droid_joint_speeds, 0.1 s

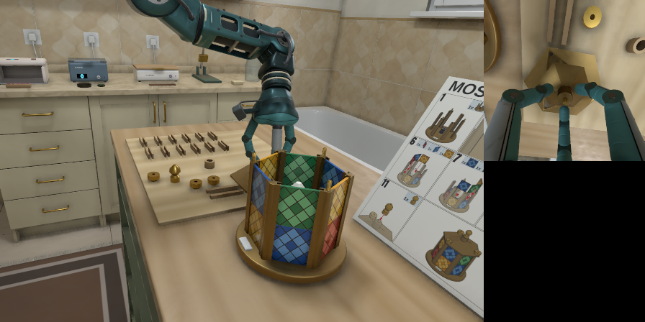R joints 22 44 34 -37 -93 -68, 509 -241 52, 0 1 -100, 65 76 1, 41, tips 0 -29 153, 25 14 152, -25 14 153. Torso joints 812. Base. Camera -7 -637 324, 68 63 -39, 70 -71 7

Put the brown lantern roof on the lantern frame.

[0.00, 0.00, 0.00, 0.00, 0.00, 0.00, 0.76, 0.000, 0.052, 0.001, -0.034, -0.020, -0.001, 0.036, -0.027, -0.003, 0.000, 0.000, 0.000, 0.00]
